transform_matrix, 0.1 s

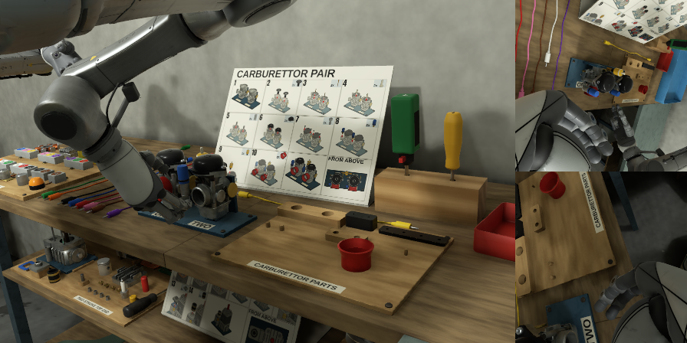R 516 10 931, 85 28 -45, -20 -62 -76, 64, tips 12 11 134, 26 91 135, 7 91 135, -11 44 71. L 576 361 1159, -58 -80 18, -27 39 88, 22, tips 15 -31 134, 25 -69 136, 6 -70 135, -11 -70 131. Base. Camera -33 -636 1204, 74 60 -30, 61 -79 -8
right matrix: 0.493 -0.197 0.848 0.516 -0.732 -0.620 0.282 0.010 0.470 -0.760 -0.449 0.931; gripper: 0.064; thumb: 0.012 0.011 0.134; index: 0.026 0.091 0.135; middle: 0.007 0.091 0.135; ring: -0.011 0.044 0.071
left matrix: 0.773 -0.267 -0.576 0.576 -0.459 0.391 -0.798 0.361 0.438 0.881 0.180 1.159; gripper: 0.022; thumb: 0.015 -0.031 0.134; index: 0.025 -0.069 0.136; middle: 0.006 -0.070 0.135; ring: -0.011 -0.070 0.131
base: 0.000 0.000 0.000

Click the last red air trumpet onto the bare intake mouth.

right matrix: 0.607 -0.213 0.766 0.516 -0.642 -0.700 0.313 -0.027 0.469 -0.682 -0.561 0.943; thumb: 0.012 0.012 0.134; index: 0.026 0.090 0.135; middle: 0.007 0.090 0.135; ring: -0.011 0.044 0.072
left matrix: 0.773 -0.267 -0.576 0.576 -0.459 0.391 -0.797 0.361 0.438 0.881 0.180 1.159; thumb: 0.015 -0.032 0.135
